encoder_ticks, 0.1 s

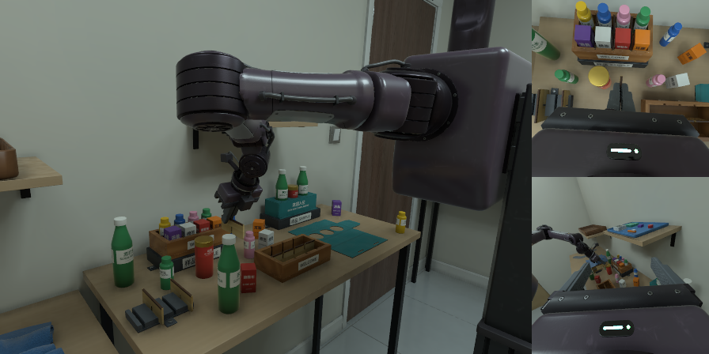R joints -17 52 54 119 -69 44 -114, 415 -301 443, 48 87 -7, 87 -49 -9, 110. L joints 96 68 -110 122 -53 -31 -46, 506 252 166, 54 -1 -84, -3 -100 0, 3. Torso joints 822. Base. Camera -181 748 458, 72 -66 -20, -67 -74 3
1858,2640,2662,3400,1265,2547,750,110,3138,2823,799,3438,1441,1699,1522,3,822,0,0,2048

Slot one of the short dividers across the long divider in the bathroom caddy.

1858,2640,2662,3400,1265,2548,751,110,3125,2741,800,3463,1422,1663,1588,0,821,0,0,2048
